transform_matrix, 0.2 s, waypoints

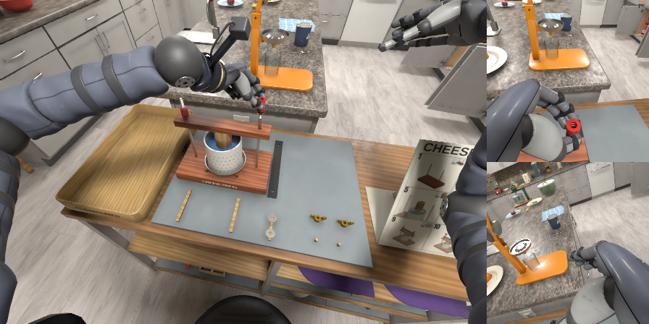R 587 -272 439, 44 69 -58, 85 -53 0, 96, tips 15 -12 123, 21 106 124, 4 106 125, -13 107 122, -28 104 102. L 556 -19 305, 2 -63 -78, -100 0 -2, 13, tips 15 -31 124, 24 -59 125, 6 -58 125, -10 -42 56, -22 -42 51. Base. Head 2 51. Camera 127 3 599, 63 2 -77, 4 -100 0
right matrix: 0.307 0.845 0.438 0.587 0.488 -0.534 0.690 -0.272 0.818 0.002 -0.576 0.439; gripper: 0.096; thumb: 0.015 -0.012 0.123; index: 0.021 0.106 0.124; middle: 0.004 0.106 0.125; ring: -0.013 0.107 0.122; little: -0.028 0.104 0.102
left matrix: -0.014 -1.000 0.018 0.556 -0.778 -0.001 -0.628 -0.019 0.628 -0.023 -0.778 0.305; gripper: 0.013; thumb: 0.015 -0.031 0.124; index: 0.024 -0.059 0.125; middle: 0.006 -0.058 0.125; ring: -0.010 -0.042 0.056; little: -0.022 -0.042 0.051
base: 0.000 0.000 0.000
head: 0.038 0.884

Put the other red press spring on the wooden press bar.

right matrix: 0.306 0.845 0.438 0.587 0.488 -0.534 0.690 -0.272 0.818 0.002 -0.576 0.440
left matrix: -0.011 -1.000 0.015 0.556 -0.770 -0.001 -0.638 -0.019 0.638 -0.019 -0.770 0.299; gripper: 0.000; thumb: 0.016 -0.041 0.121; index: 0.023 -0.054 0.123; middle: 0.006 -0.053 0.123; ring: -0.011 -0.042 0.057; little: -0.021 -0.041 0.051
base: 0.001 0.000 0.000
head: 0.039 0.883
